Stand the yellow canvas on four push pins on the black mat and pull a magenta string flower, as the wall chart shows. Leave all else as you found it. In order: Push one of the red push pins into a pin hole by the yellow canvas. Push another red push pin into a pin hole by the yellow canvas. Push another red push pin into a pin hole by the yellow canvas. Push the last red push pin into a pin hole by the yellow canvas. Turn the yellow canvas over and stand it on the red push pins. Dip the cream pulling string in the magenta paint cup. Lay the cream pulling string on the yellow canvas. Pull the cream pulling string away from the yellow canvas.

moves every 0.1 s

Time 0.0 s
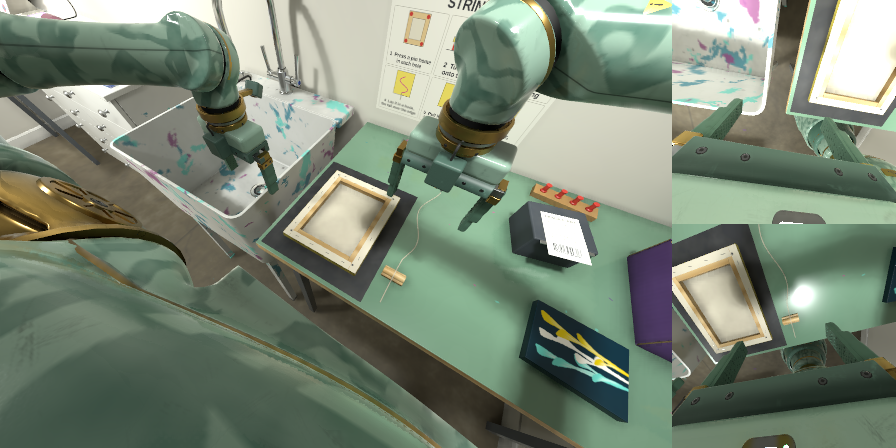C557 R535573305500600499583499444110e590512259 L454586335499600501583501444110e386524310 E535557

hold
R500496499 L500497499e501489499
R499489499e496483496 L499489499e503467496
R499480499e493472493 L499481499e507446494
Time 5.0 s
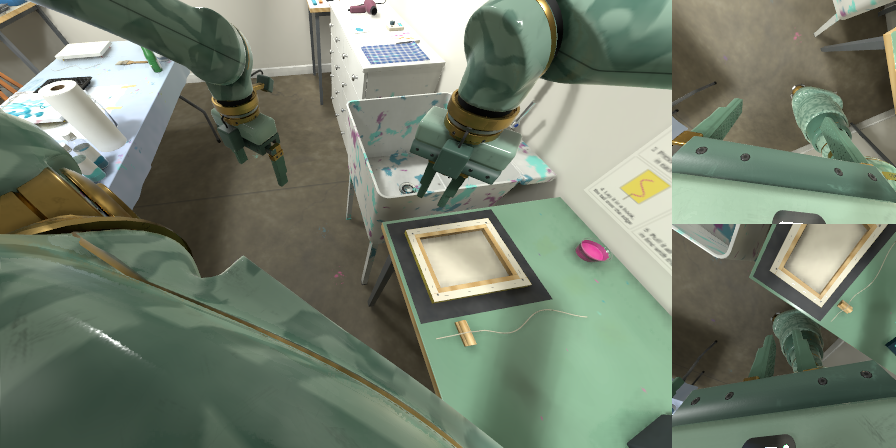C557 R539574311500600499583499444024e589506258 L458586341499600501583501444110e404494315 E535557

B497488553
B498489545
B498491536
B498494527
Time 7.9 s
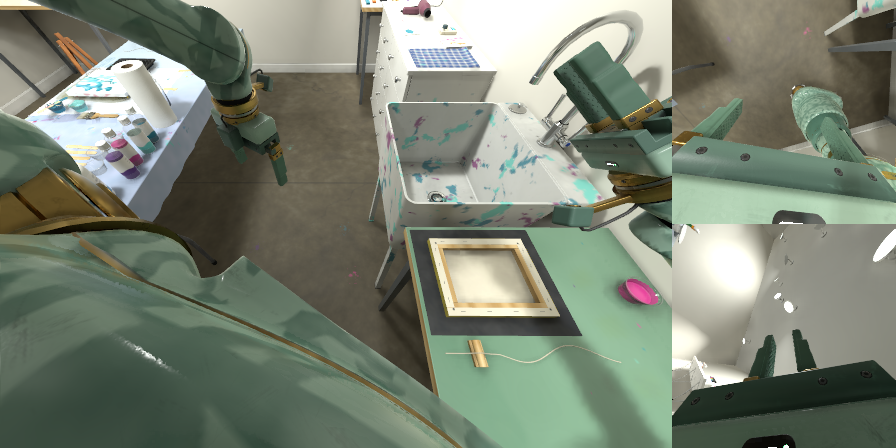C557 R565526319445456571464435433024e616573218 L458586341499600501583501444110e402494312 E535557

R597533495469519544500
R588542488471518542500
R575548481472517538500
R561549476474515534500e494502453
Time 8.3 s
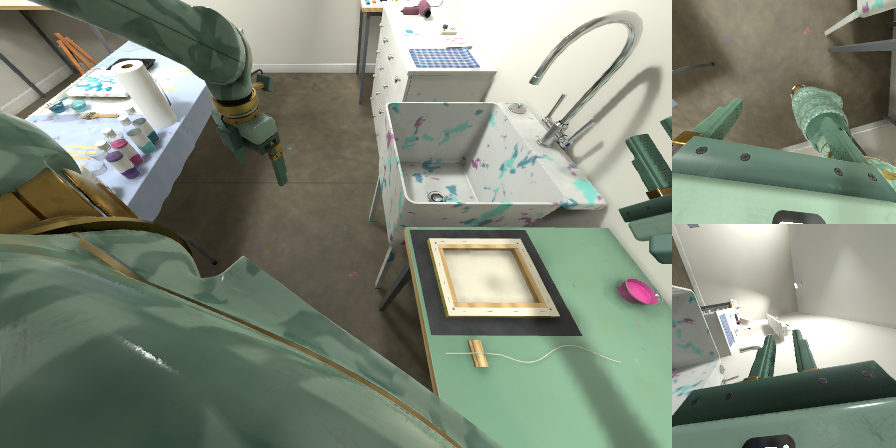C557 R597542315484471594496405470024e615578194 L458586341499600501583501444110e402494312 E535557

R549547474477513530500e494499459
R537543473479511526500e494496465
R527538474482510522500e496493471
R519532477484508518500e497492476
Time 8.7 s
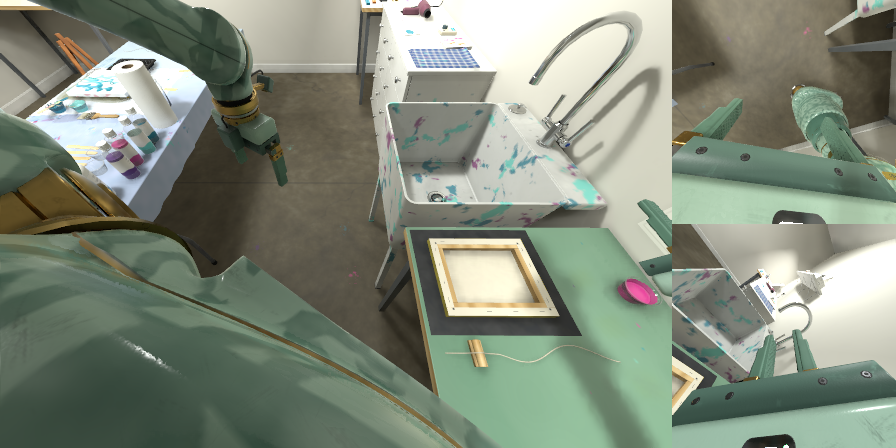C557 R615563302507504600534406501024e614576178 L458586341499600501583501444110e402494313 E535557

R513526481487506514500e498493482
R509519485490505510500e499494487
R505512490494503506500e499496492
R502505495497501503500
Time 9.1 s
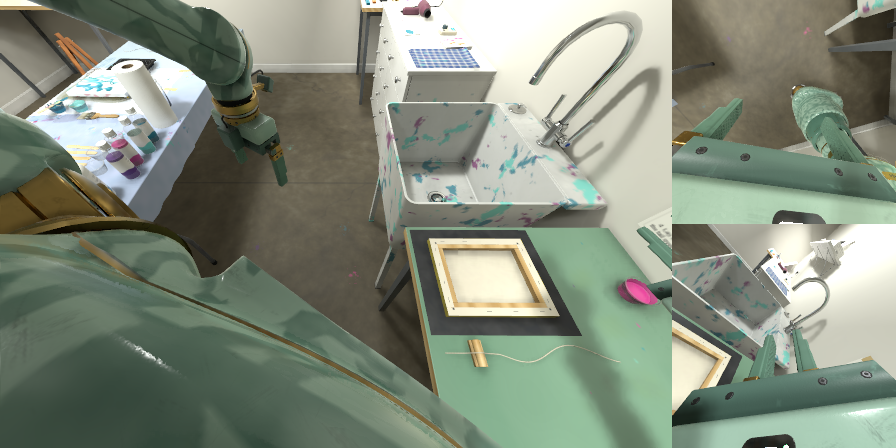C557 R618570297511517598546412510024e613574172 L458586341499600501583501444110e402494313 E535557

hold
hold
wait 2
R500500499
R506503498499502502500
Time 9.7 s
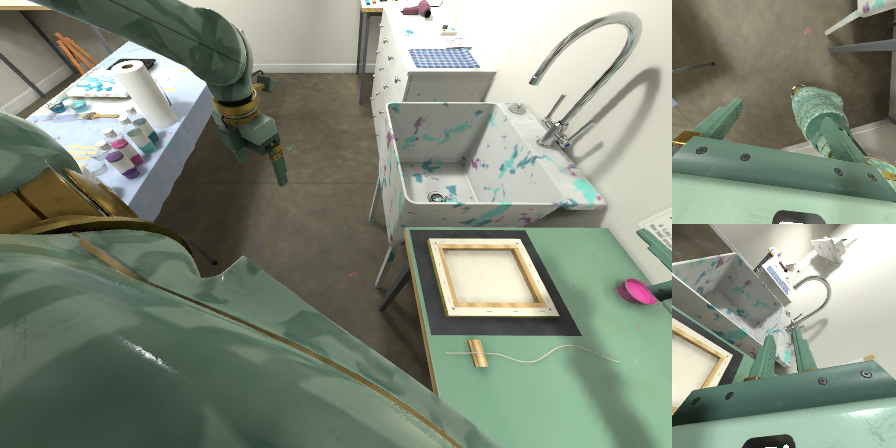C557 R618570297511518598547412511024e613573172 L458586341499600501583501444110e402494313 E535557

R523512494496508506500
R548525486491516513500
R572538473488524521500e498499495
R589548455486533528500e497500493
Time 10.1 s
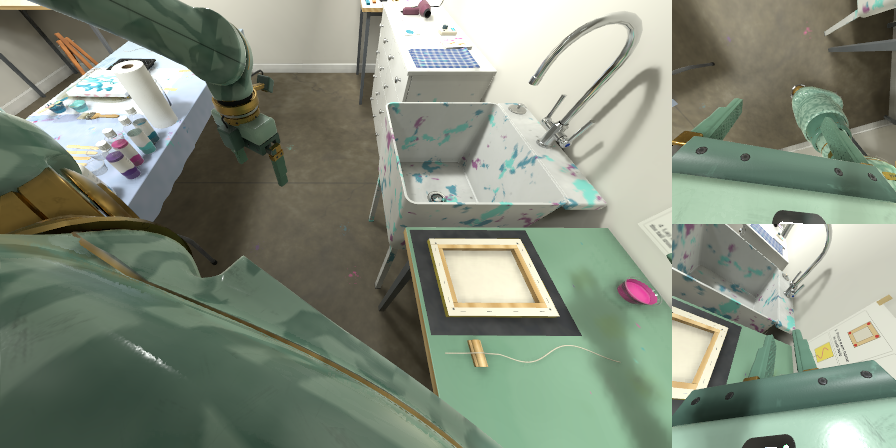C557 R642583289530536588568427507024e613573170 L458586341499600501583501444110e402494313 E535557

R596556433486541533500e497499491
R595559411487548536500e497497490
R583559392488552538500e496496490
R565554380491555539500e497496491
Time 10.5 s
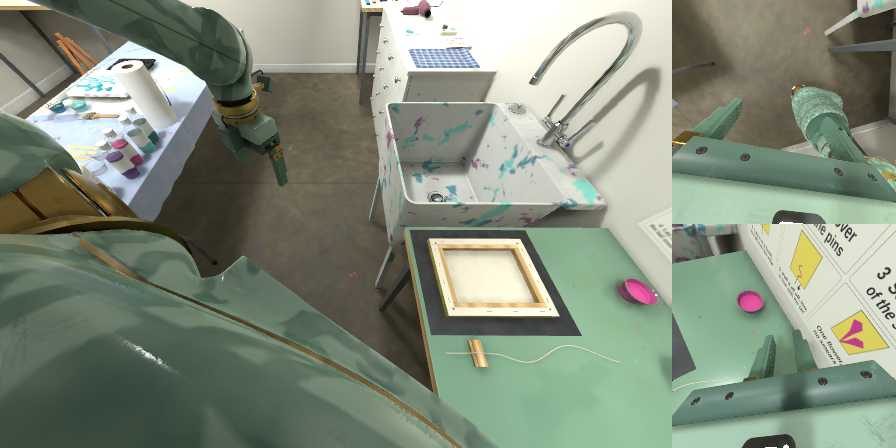C557 R680608250548573548586470459024e611571165 L458586341499600501583501444110e402494313 E535557

R543547377493556536500e497495490
R522538383495553533500e497495490
R506528396496548528500e499494492
R495521415497541524500e499494493
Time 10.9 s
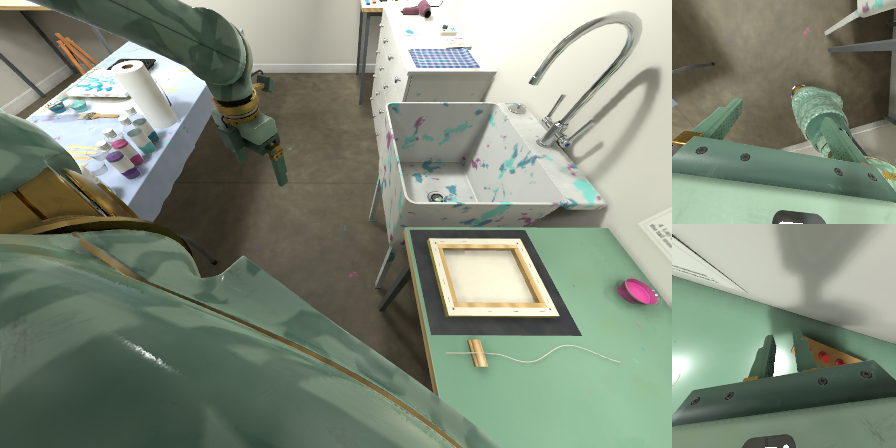C557 R689623203530595512543497410024e610569161 L458586341499600501583501444110e402494313 E535557

R490513436498532518500e500495495
R491507457498521512500e500496497
R494503477498511506500
hold
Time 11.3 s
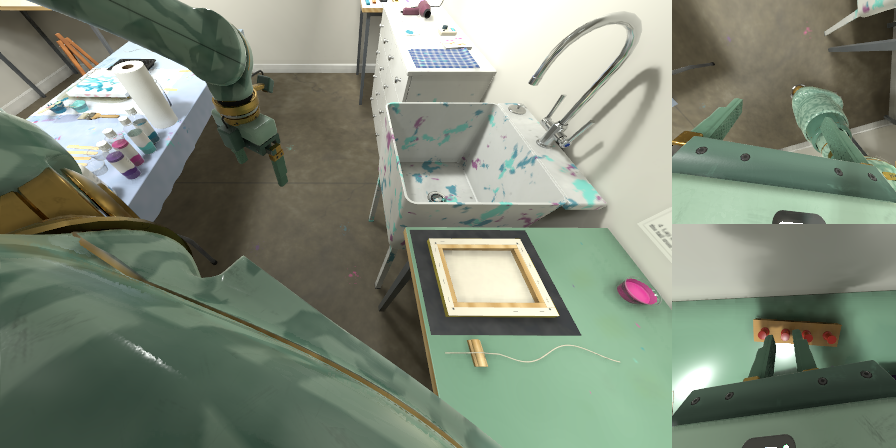C557 R686626188518598503518500402024e609568159 L458586341499600501583501444110e402494313 E535557

R500500499499501501500
hold
hold
R499507500
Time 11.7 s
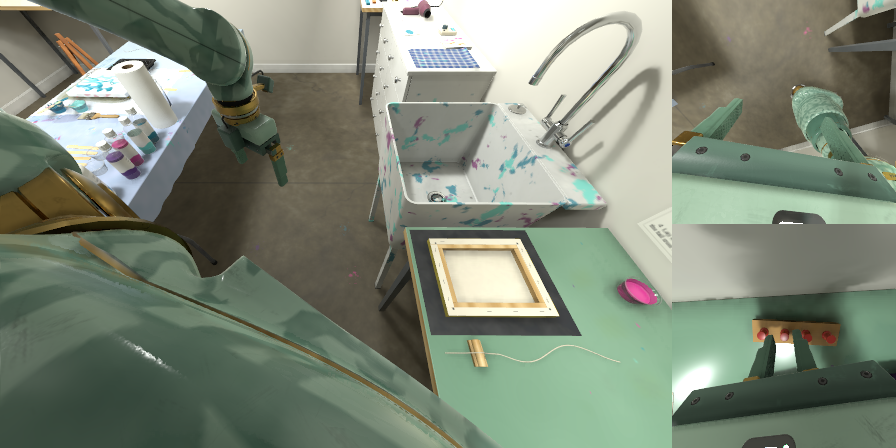C557 R686626188517599503518500402024e610568160 L458586341499600501583501444110e402494313 E535557

R498515500
R499518501
R499516500
R500514500
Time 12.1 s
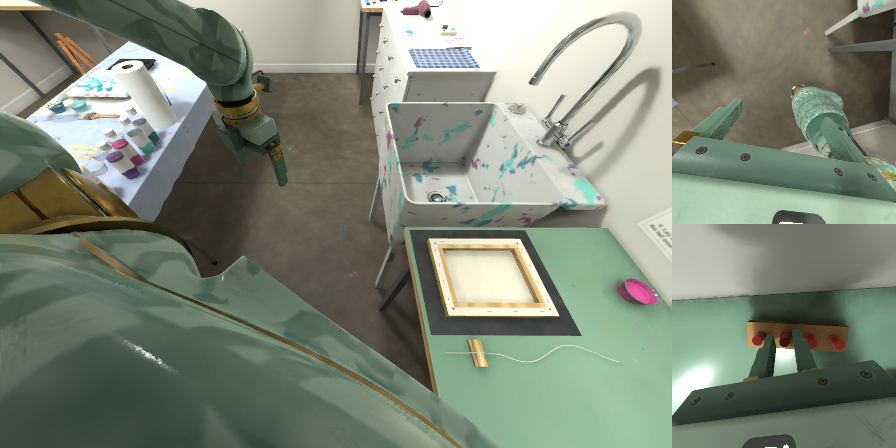C557 R686634188517599503518500402024e609571161 L458586341499600501583501444110e402494313 E535557

R500512500
R500507500
hold
hold
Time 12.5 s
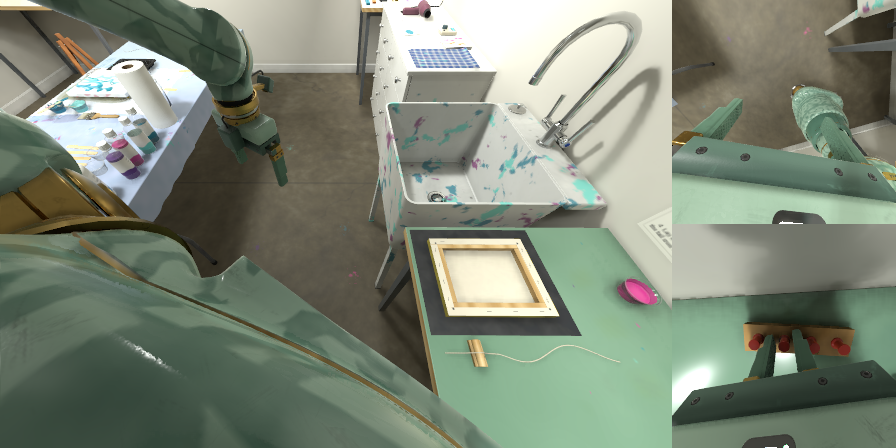C557 R686636188517599503518500402024e609572163 L458586341499600501583501444110e402494313 E535557

R499499500500500499475
hold
R500500500
hold
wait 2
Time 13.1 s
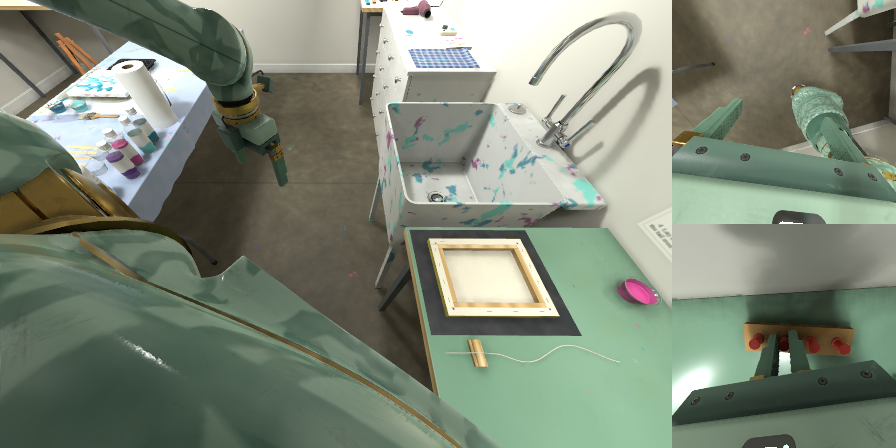C557 R686636188518598503518500402014e609572162 L458586341499600501583501444110e403494313 E535557

hold
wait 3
R500493500
R500484501
R499472503500499500500
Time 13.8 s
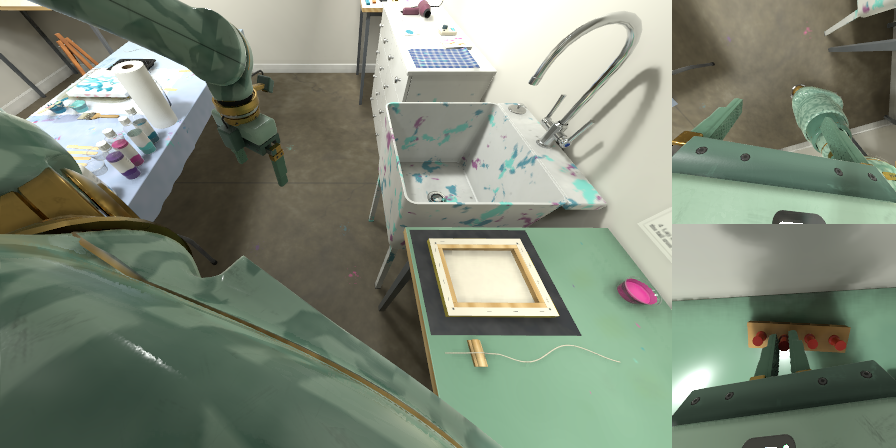C557 R686632188518598503518500402014e609571161 L458586341499600501583501444110e402494313 E535557

R496465508500497501500
R489468523500492501500
R482477539500487501500
R478488549500485501500
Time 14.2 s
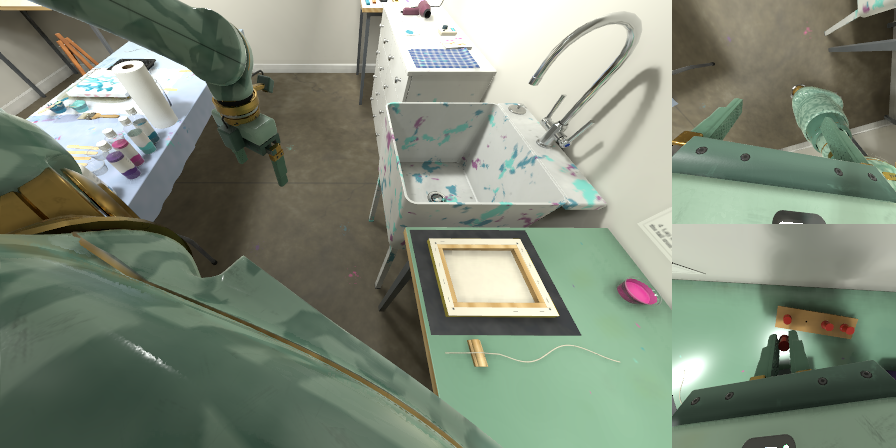C557 R680620200517598505531499405014e610566158 L458586341499600501583501444110e403494313 E535557

R477495552501486500500e505502508
R476498552501486500500e505506512
R476499552501485501500
R476499552500485501500
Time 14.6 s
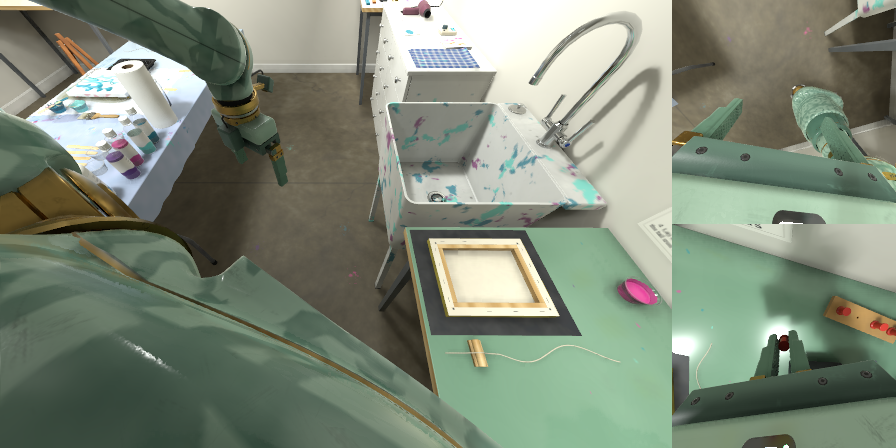C557 R670619222515599508550499414014e612567163 L458586341499600501583501444110e403494313 E535557

R476500552501486500500
R476500552501486500500e505516527
R476500553501486500500e504519532
R476500552500486500500e503517535
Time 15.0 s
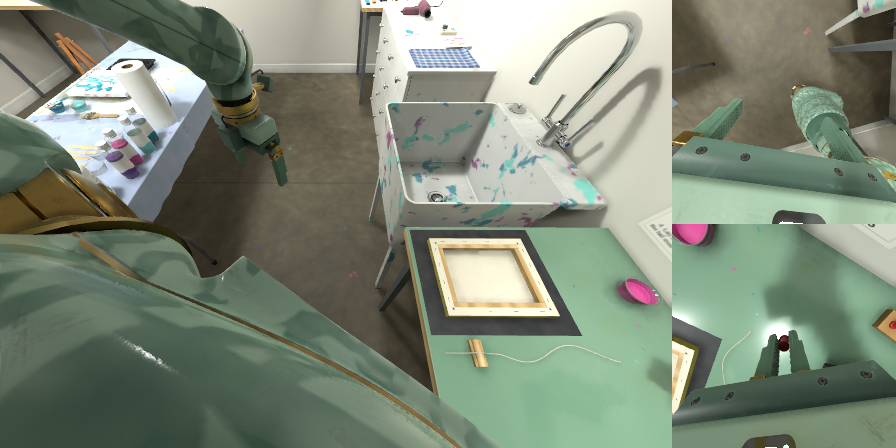C557 R659619244513598511567500426014e615572175 L458586341499600501583501444110e402494313 E535557

R475500551500486500500e502515536
R472499549501486500500e500514535
R469499547501486500500
R464500543500486500500
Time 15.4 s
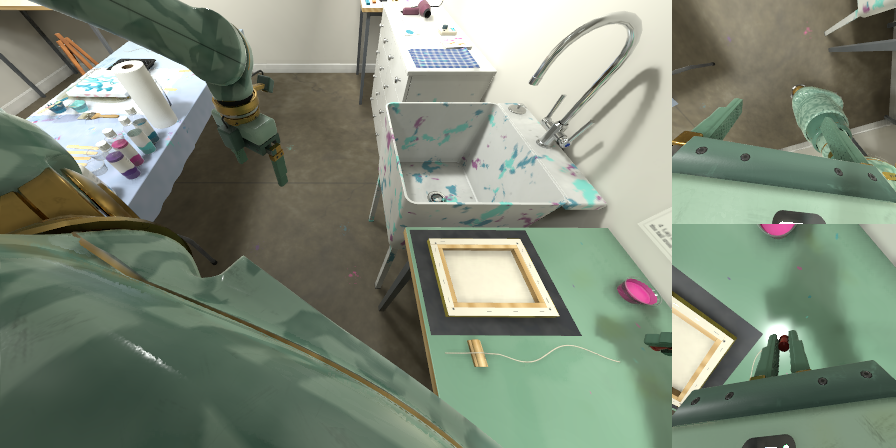C557 R648619263511598514580500440014e615578189 L458586341499600501583501444110e403494313 E535557

R459500538500486500500
R454500533500486501500
R451500527500486501500e493511519
R449500523500486500500e492512517
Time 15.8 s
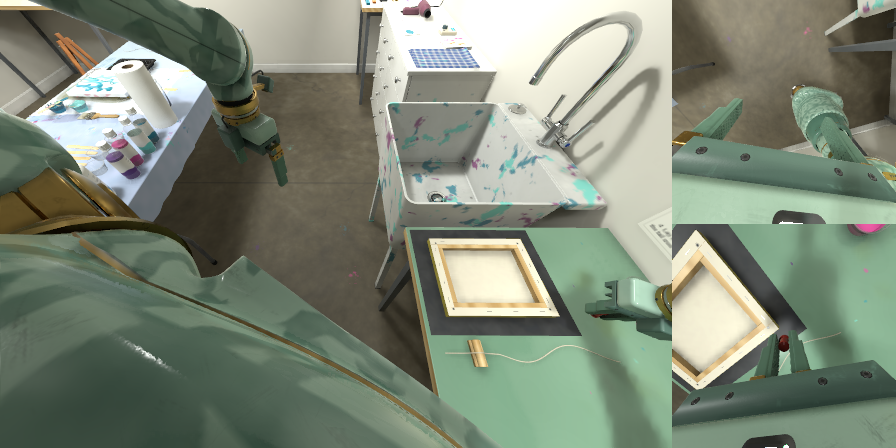C557 R629619277508599515591500458014e613582199 L458586341499600501583501444110e403494313 E535557

R448501521500486500500e492511517
R449502523500486501500e490510521
R450504525500486501500e488510525
R452505529500486501500e486510530
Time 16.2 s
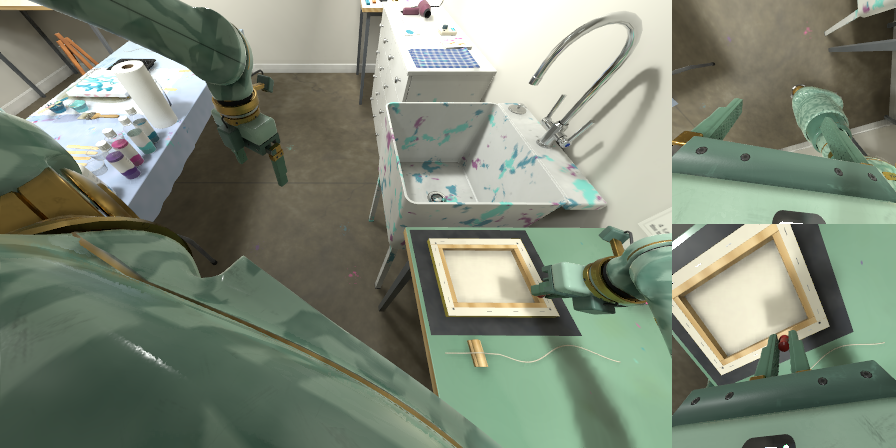C557 R607620287504599516597500477014e608587208 L458586341499600501583501444110e402494313 E535557

R455506532500486501500e483510534
R458507536500486500500e479509537
R460508538501486500500e477507538
R462509540501486500500e475505538
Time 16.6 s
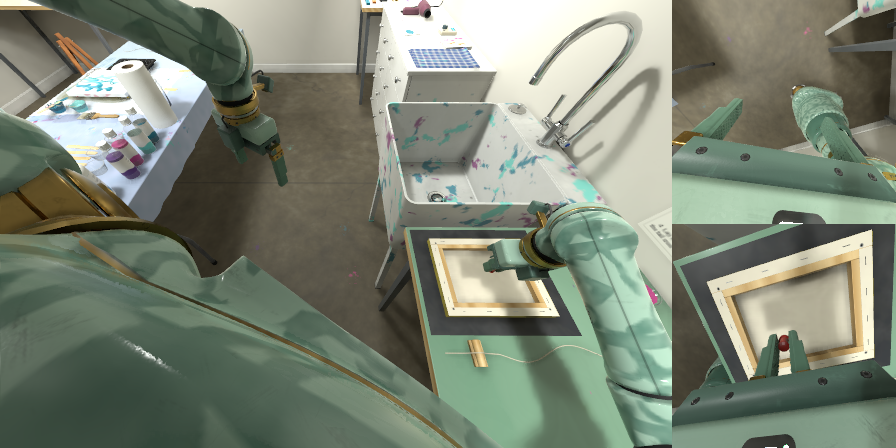C557 R586624304500599517600500501014e600591224 L458586341499600501583501444110e403494313 E535557

R463510541501486500500e473502539
R464509542501486500500e472498539
R466509540501487500500e473495537
R472507533501489500500e477494530
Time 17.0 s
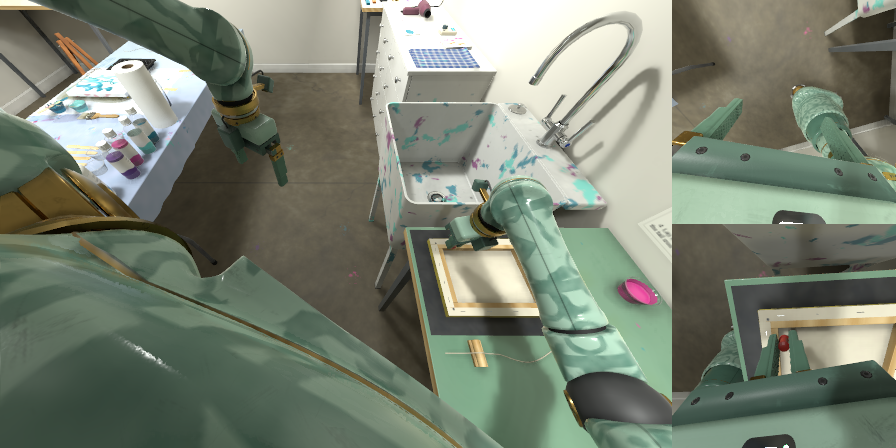C557 R571628321496599516598500521014e588590241 L458586341499600501583501444110e403494313 E535557

R479505524501492500500
R489503513501495500500
hold
hold
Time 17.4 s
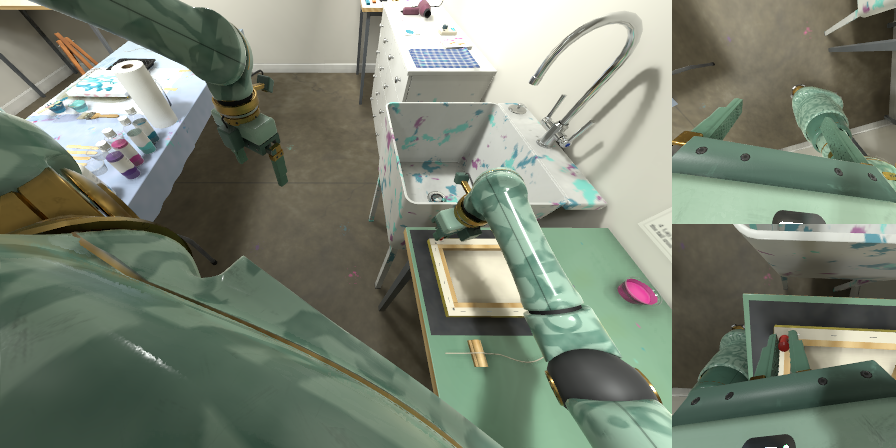C557 R566629326495599516596500527014e583588247 L458586341499600501583501444110e403494313 E535557

hold
R499504498
R497508498
R498509498
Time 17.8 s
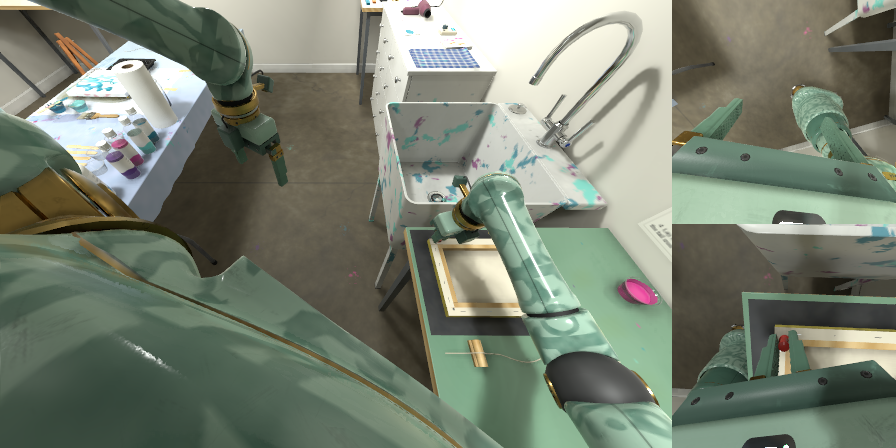C557 R566631325495599516596500527014e582589246 L458586341499600501583501444110e403494313 E535557

R499507499
R500506499
R500505500
hold
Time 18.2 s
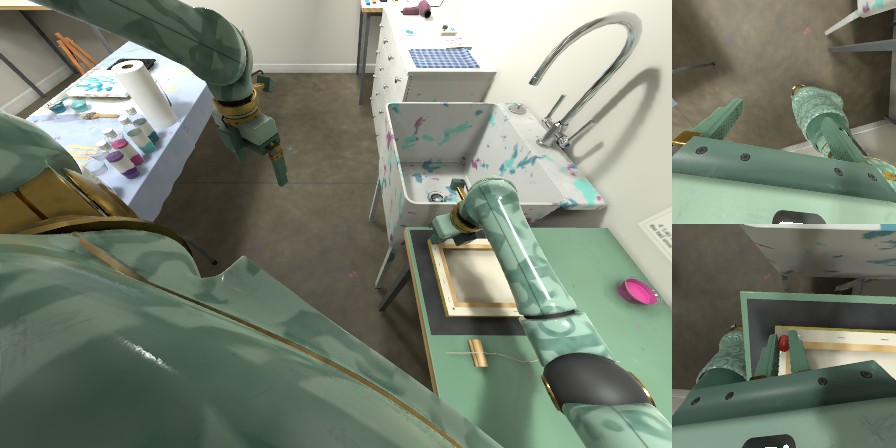C557 R566634325495598517596500527014e582590246 L458586341499600501583501444110e403494313 E535557

hold
hold
R500507499
R500511499
R500513499
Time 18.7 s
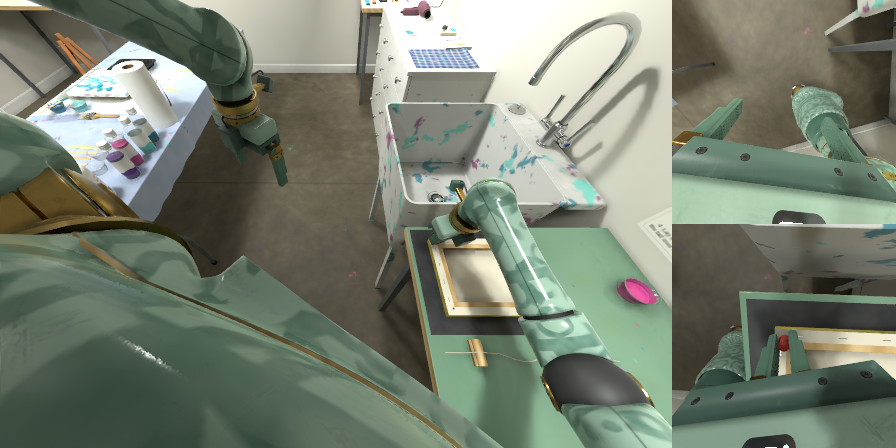C557 R566635326496598517596500527014e582590246 L458586341499600501583501444110e403494313 E535557

R501514499
R500511499
hold
hold
R500505499
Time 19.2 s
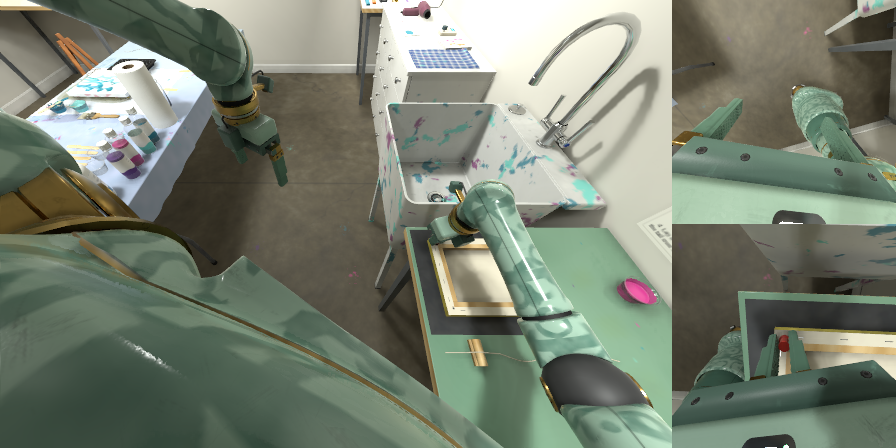C556 R566636326496598517596500527014e582590246 L458586341499600501583501444110e403494313 E535557

R500501499499500501510
R500500499
hold
hold
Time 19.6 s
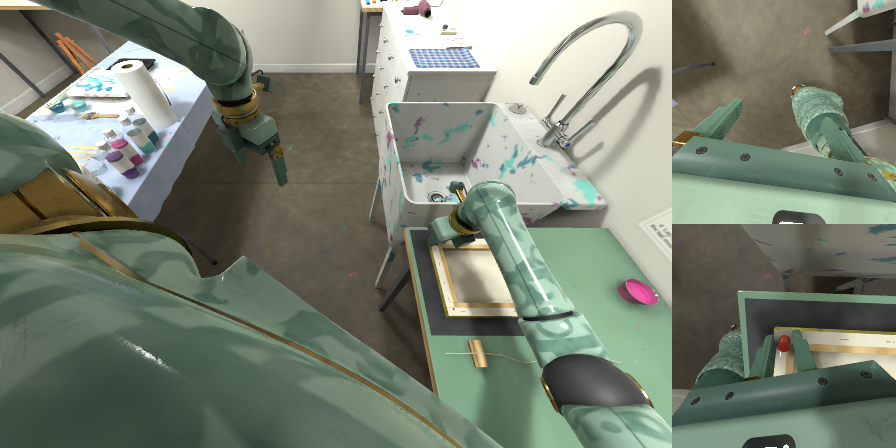C557 R566636325495599516596501527024e582590245 L458586341499600501583501444110e402494312 E535557

R500496500
R500486500
R502474499500501500500
R510468493500505500500
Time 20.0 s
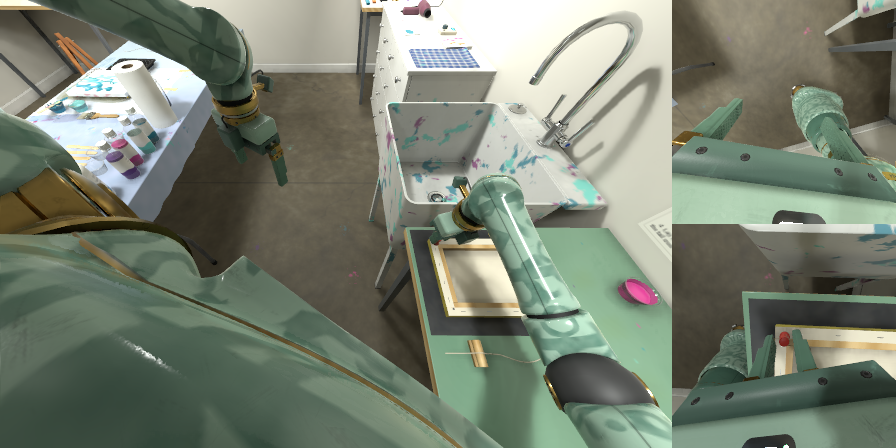C557 R566630325495598517596501527024e583589246 L458586341499600501583501444110e402494313 E535557

R521468487501509500500
R534478479501512500500
R544489473500514500500
R548495470499515500500
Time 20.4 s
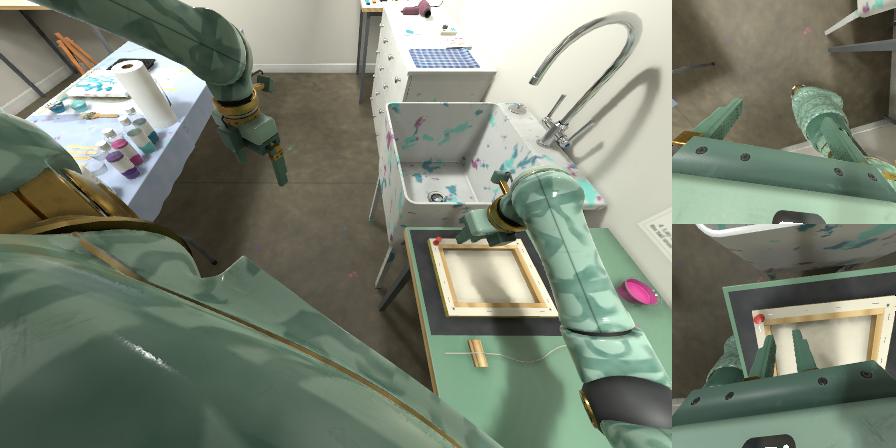C557 R579620317498598519599500511024e592588238 L458586341499600501583501444110e402494313 E535557

R549498470499515500500
R549500470500514500500e520500469
R549500469500514500500e518500469
R549499469500514500500e517498471
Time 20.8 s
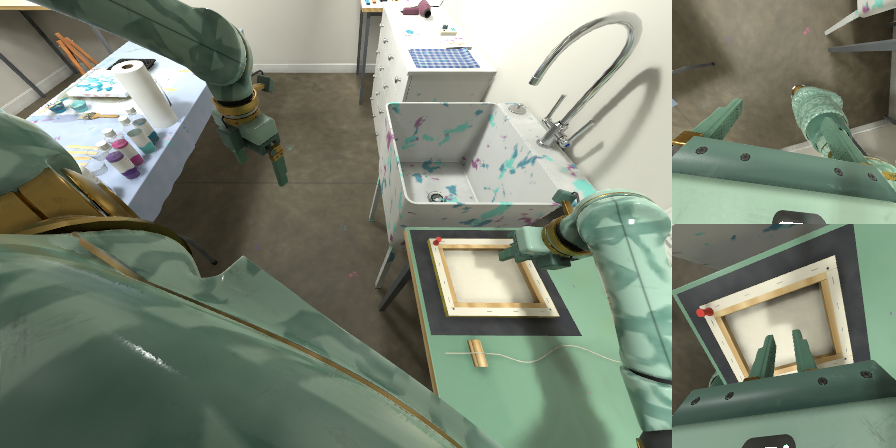C557 R598620306501598519600500492024e602588225 L458586341499600501583501444110e402494313 E535557

R548500470499515500500
R548500470499515500500
R548499469500514500500
R547499468500514500500
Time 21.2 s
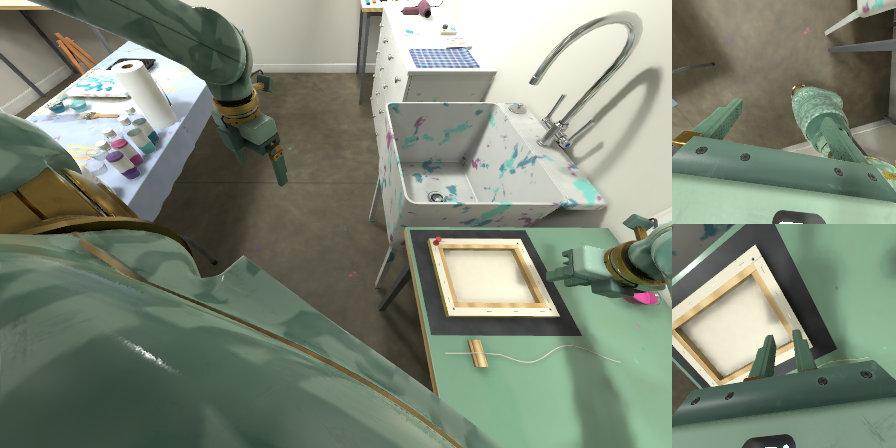C557 R622620292505598517595501468024e609585213 L458586341499600501583501444110e402494312 E535557

R546500466500515500500e509494475
R544500464500515500500e507495474
R541500461500514499500e507494472
R538499458500514499500
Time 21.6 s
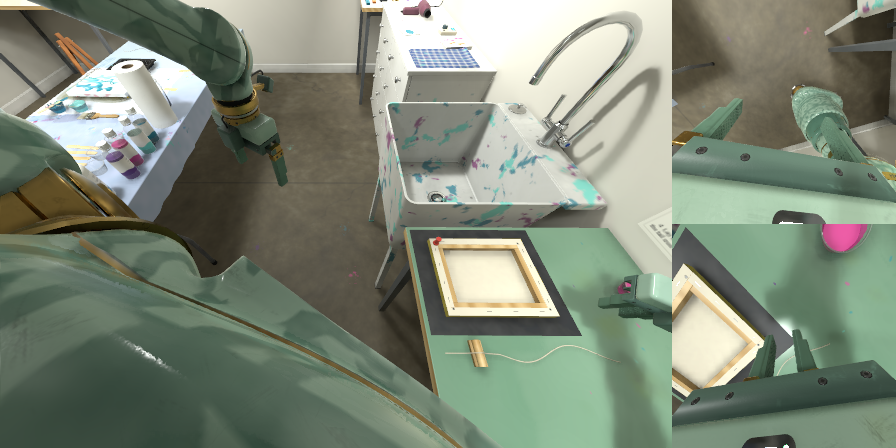C557 R639620279508598516587501450024e613582202 L458586341499600501583501444110e402494313 E535557

R535499456500514500500
R532499453500514500500
R529500452499514500500
R527500450499515500500e500490466
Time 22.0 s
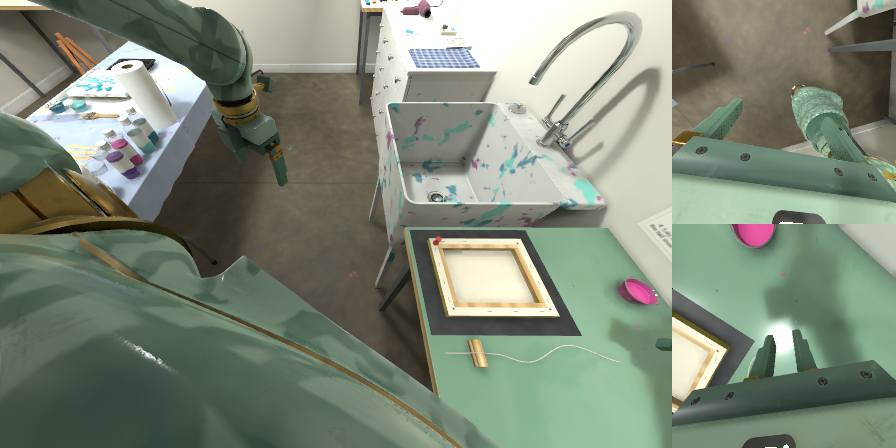C557 R654620260511598514574501433024e615577187 L458586341499600501583501444110e402494313 E535557

R525499449500515500500e498489467
R524499449500514500500e498487468
R525499449500514500500e498486471
R525500449500514500500
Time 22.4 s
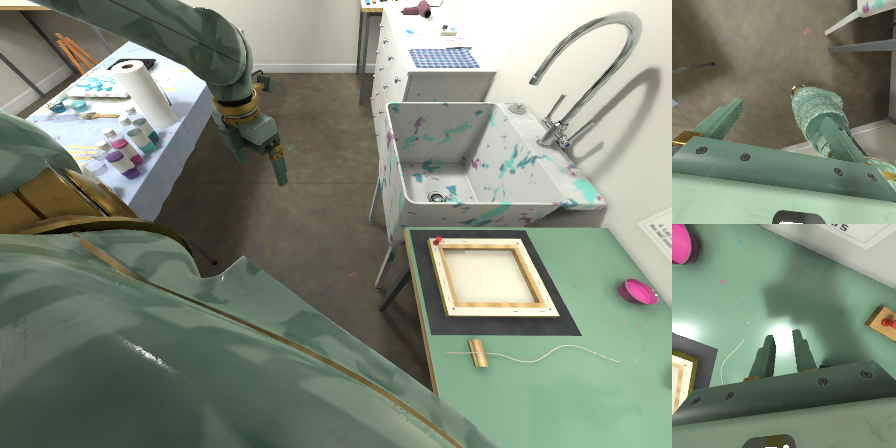C557 R667620236514598511556501417024e614572173 L458586341499600501583501444110e402494313 E535557

R525500450499514500500
R525500450499514500500
R525500449500515500500
R524504450500515500500e495497489
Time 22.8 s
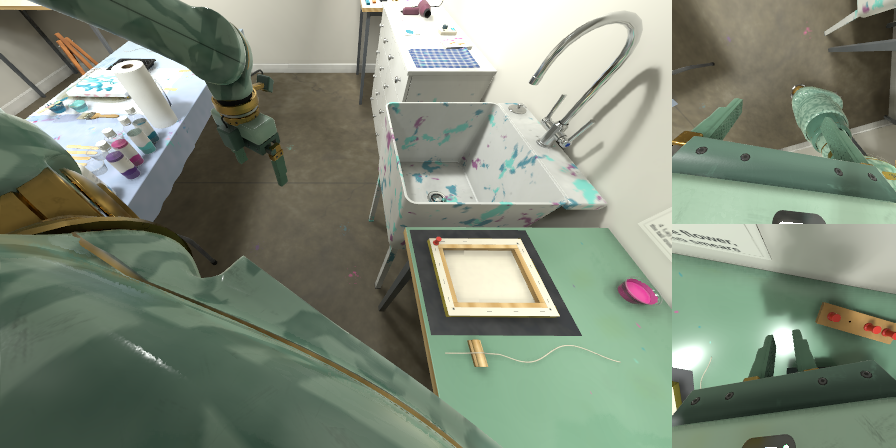C557 R677620217515598508539501408024e613567164 L458586341499600501583501444110e402494313 E535557

R523508452499515499500
R517514462499513500500
R512515474499510500500
R506511488
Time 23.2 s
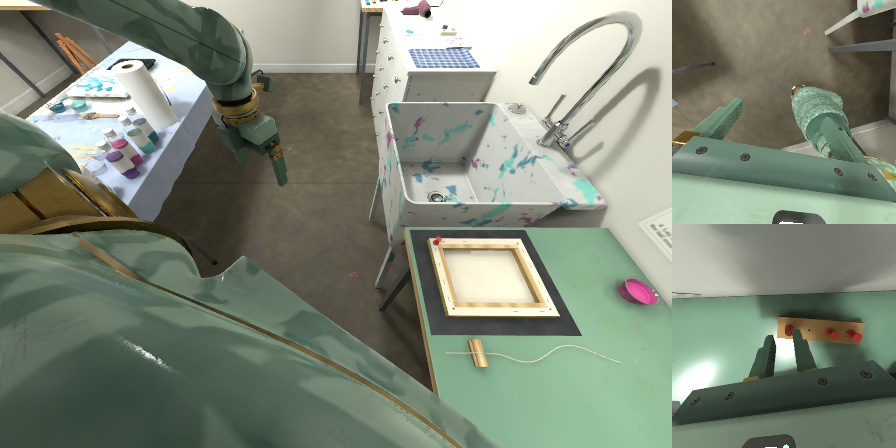C557 R686625198516599504519501402024e612567163 L458586341499600501583501444110e402494313 E535557

R502504497
hold
R499500500
R499502500
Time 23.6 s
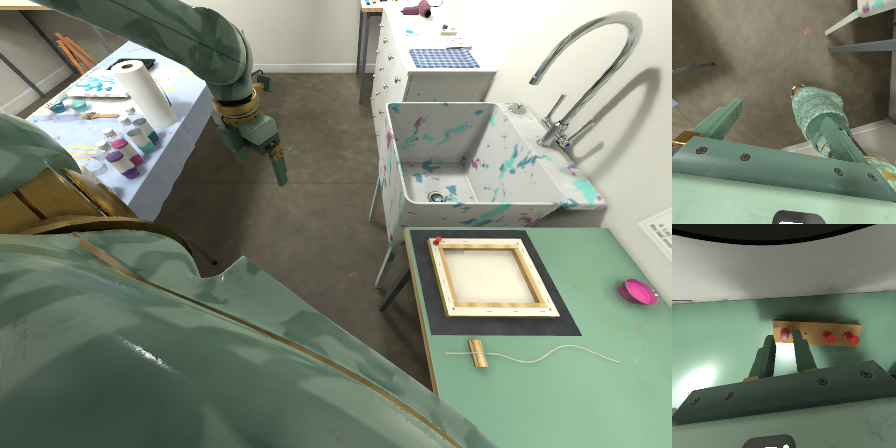C557 R687626197517599503518500402024e612568164 L458586341499600501583501444110e402494313 E535557

R499508501
R499515501
R500517501
R500515501500500499500
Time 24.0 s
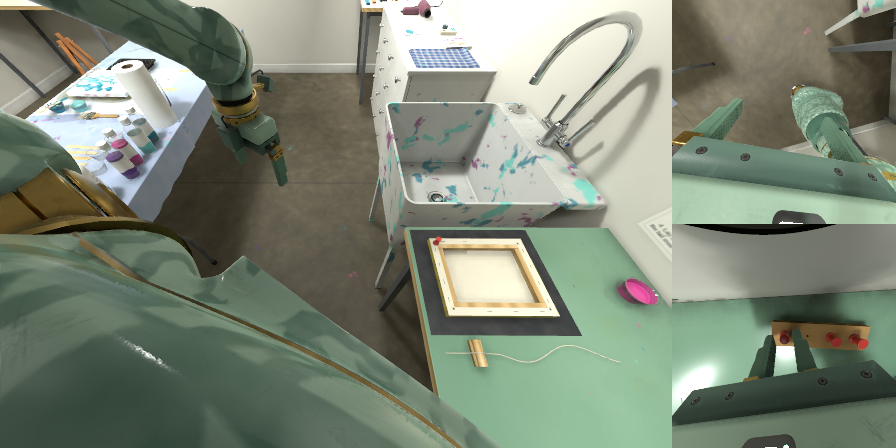C557 R686631197517599503518500402024e612570165 L458586341499600501583501444110e402494313 E535557

R500514500
R499512499
R500507500
hold
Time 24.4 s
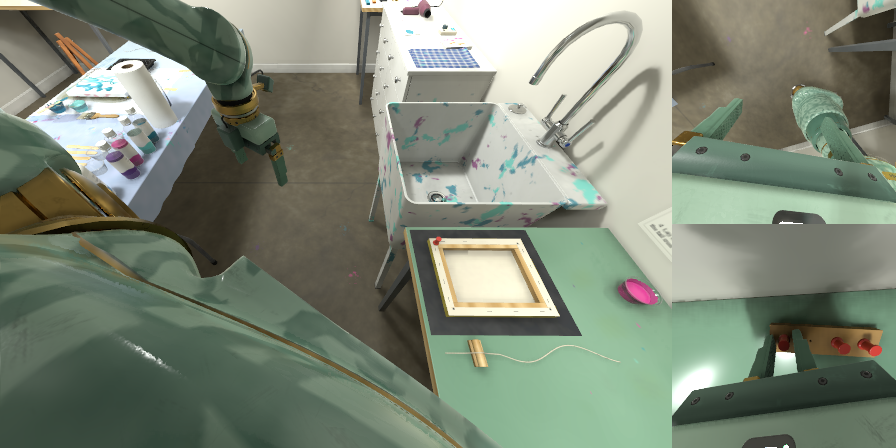C557 R686636197517598503518500402024e611573167 L458586341499600501583501444110e402494313 E535557

hold
R499500500500500500475
hold
R500500499
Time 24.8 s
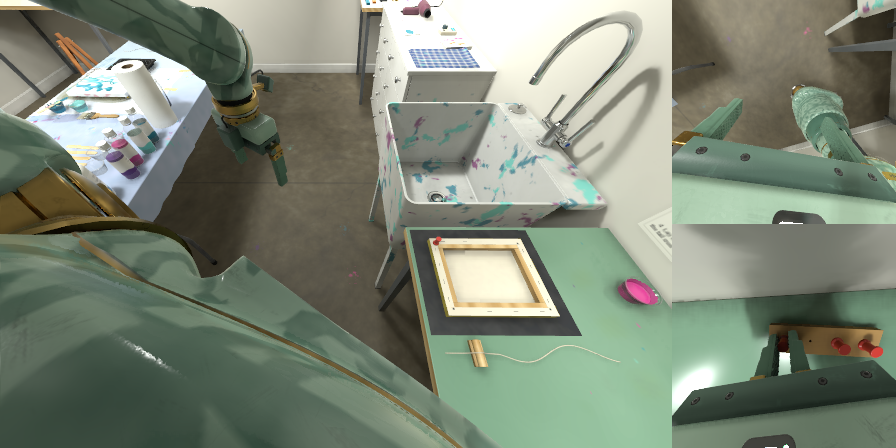C557 R686636197517598503518500402014e611573167 L458586341499600501583501444110e402494313 E535557

hold
hold
hold
R500493500
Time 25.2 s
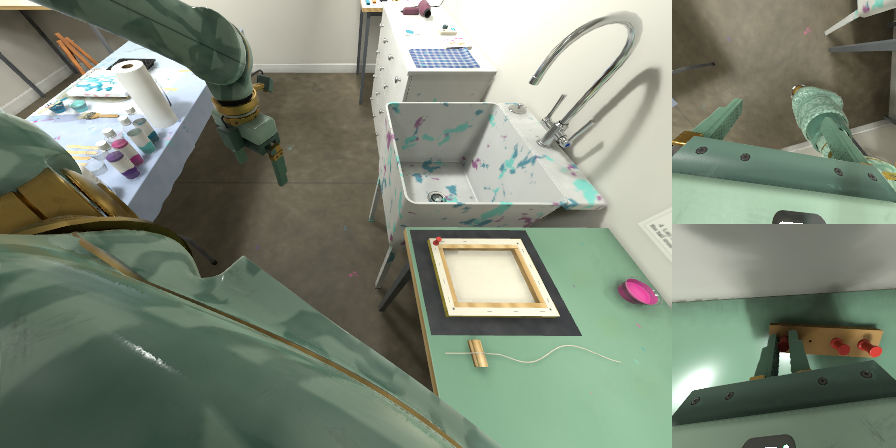C557 R686636197517598503518500402014e611573167 L458586341499600501583501444110e402494313 E535557

R500484500
R499473501
R496467505500499500500
R488469517500492500500
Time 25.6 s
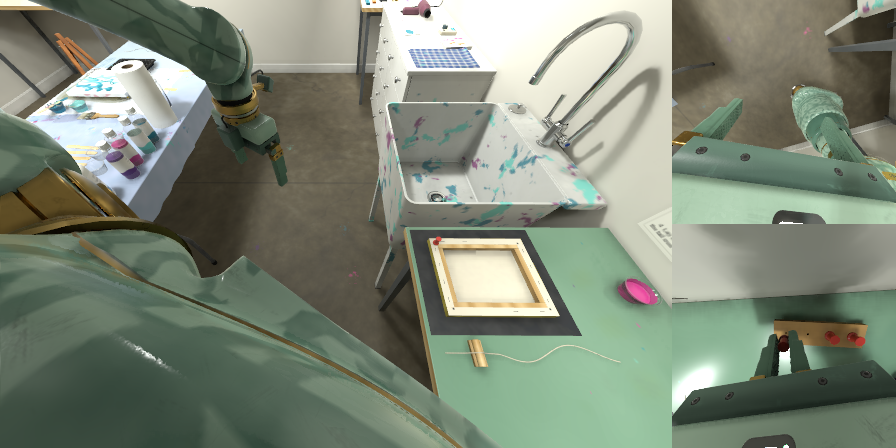C557 R686626198518598503518500402014e612568163 L458586341499600501583501444110e402494313 E535557

R480475529500486501500
R473485538500483501500e499500499
R470494543500483501500
R469499545500484500500
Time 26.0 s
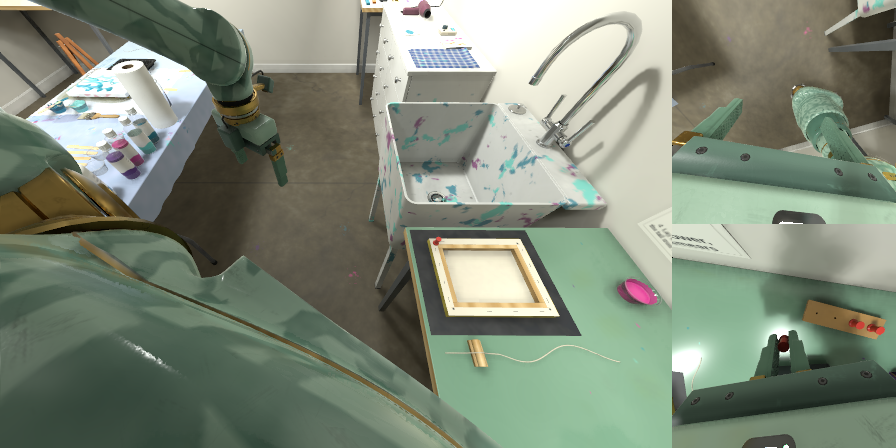C557 R675620213516598507540500408014e612567162 L458586341499600501583501444110e403494313 E535557

R469500545500483500500
R469500545500483501500
R469500545501484501500e504511517
R468500545501484500500e502515519
